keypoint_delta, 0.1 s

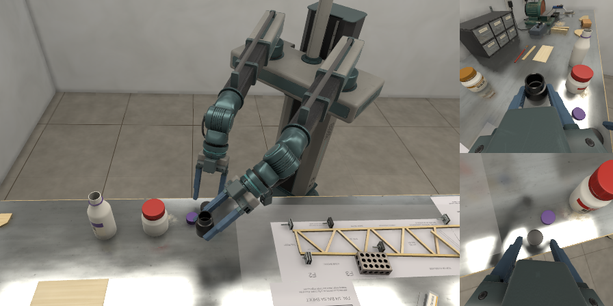R -18 737 615, -10 93 -36, -96 0 28, 58. L -19 646 452, -72 55 -42, -50 1 87, 43. Camera 772, 4 67 74, 100 -6 0

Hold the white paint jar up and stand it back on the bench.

R469487527503472457500476445 L500500500505500491495500508
